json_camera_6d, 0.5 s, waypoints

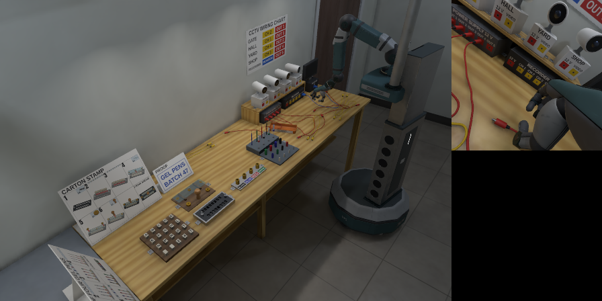R 659 -353 2392, -3 86 52, -69 -39 61, 11, tips 17 29 106, 18 66 108, 6 43 74. Base. Camera 1243, -6 -80 -59
{"arm": {"position": [0.659, -0.353, 2.392], "rotation": [-0.723, 0.341, -0.601, -0.690, -0.389, 0.610], "gripper": 0.011, "thumb": [0.017, 0.029, 0.106], "index": [0.018, 0.066, 0.108], "middle": [0.006, 0.043, 0.074]}, "base": [0.000, 0.000, 0.000]}

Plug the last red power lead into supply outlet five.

{"arm": {"position": [0.652, -0.286, 2.428], "rotation": [-0.618, 0.456, -0.641, -0.785, -0.320, 0.530], "gripper": 0.011, "thumb": [0.017, 0.029, 0.106], "index": [0.019, 0.066, 0.108], "middle": [0.007, 0.043, 0.074]}, "base": [0.000, 0.000, 0.000]}
